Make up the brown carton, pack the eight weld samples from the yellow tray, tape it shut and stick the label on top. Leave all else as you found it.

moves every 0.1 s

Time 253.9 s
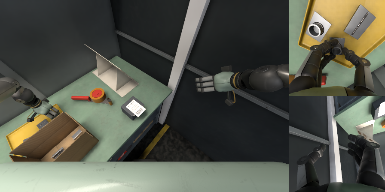C555 R571606342475576561406495467059t500460645i523537646m500537646r477538646e642566249 L345679334500600500403500524026t500522645i523495647m500479647r477491647e363574271 E500555

Lr500505500
Lt500493498i500504498m500504499r500503499
Lt500479492i500511495m500512497r500508496
Lt500469484i500517491m500518493r500514492
Lt500474487r500511494
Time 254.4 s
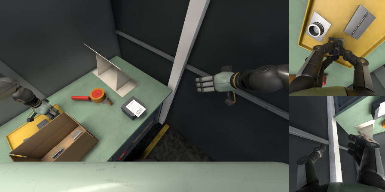C555 R571606342475576561406495467059t500460645i523537646m500537646r477538646e642566249 L345679334500600500403500524020t500513642i523508641m500475647r477503642e363574271 E500555

L501497499t500477488i500509496m500525491r500507497
L501491499m500531489r500504498
L501481498t500481490i500503499m500532488
L504465495501500500500i500503499m500534487r500503498
L508452491502502499500r500502499
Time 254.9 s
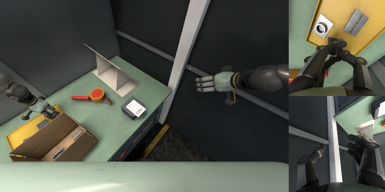C555 R572606342475576560406495467059t500460645i523537646m500537646r477538646e642566249 L346668333500600501403500524019t500509640i523515638m500472648r477509638e360569267 E500555

L513449484504504499500m500535487
L518450479505505499500
L520452478505505498500
L520453479504506497500
L519452479504506498500
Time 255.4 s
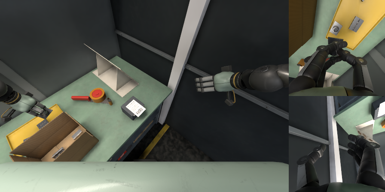C555 R572606342475576560406495467059t500460645i523537646m500537646r477538646e642566250 L355642323503600509406499534019t500508640i523516638m500472648r477510638e353555247 E500555

L520453478505506498500t500483492m500536486
L522457476504506498500
L524462474503507498500
L527474471500508499500
L532484467498509501500e504480480
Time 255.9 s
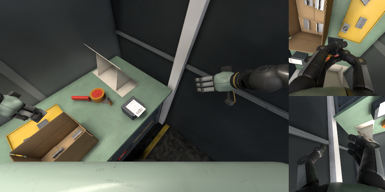C555 R572606342475576561406495467059t500460645i523537646m500537646r477538646e642566250 L368623309505599514411498546019t500509642i523516638m500473648r477510638e353543230 E500555

L535493464497510502500t500481490m500536485r500501500e506474484
L537499461496511502500e507471487
L536506462495510502500e507475497
L533515465494508503500e502489505
L527528471494505502500e498505514
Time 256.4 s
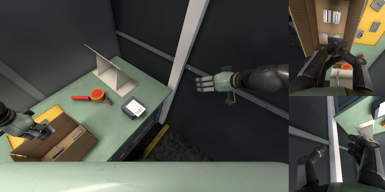C555 R571606342475576561406495467059t500460645i523537646m500537646r477538646e642567250 L386628290500600504421498561019t500509642i523516638m500473648r477511638e355531225 E500555

L521539479495503501500
L511547487t500482491m500537484r500501500
L502550495499500500500
L497551500
L494551503
